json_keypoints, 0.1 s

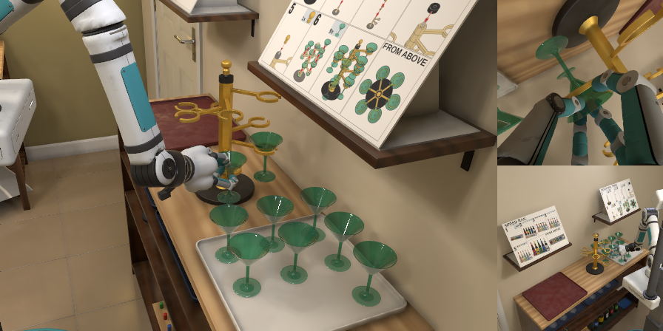R 599 -49 1012, 64 64 -42, 30 29 91, 6, tips 0 -4 144, 35 -11 146, 9 12 150, -8 11 150, -35 -11 147. Base. Camera 417 -1045 1587, 21 85 -49, 97 -23 4
{"arm": {"points": [522.3, -126.5, 1061.9, 595.6, -53.2, 1000.1, 603.3, -45.8, 1023.3], "thumb": [0.0, -3.8, 144.3], "index": [35.1, -11.4, 146.2], "middle": [9.4, 11.7, 150.0], "ring": [-8.1, 10.9, 149.6], "little": [-35.0, -11.5, 146.6]}, "base": [0.0, 0.0, 0.000]}

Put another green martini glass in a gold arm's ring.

{"arm": {"points": [522.4, -126.6, 1062.1, 594.1, -54.8, 995.6, 605.0, -44.4, 1028.3], "thumb": [0.0, -11.8, 145.8], "index": [35.2, -11.5, 146.2], "middle": [12.4, 15.7, 150.0], "ring": [-11.1, 14.9, 149.6], "little": [-35.1, -11.6, 146.6]}, "base": [0.2, -0.1, 0.000]}
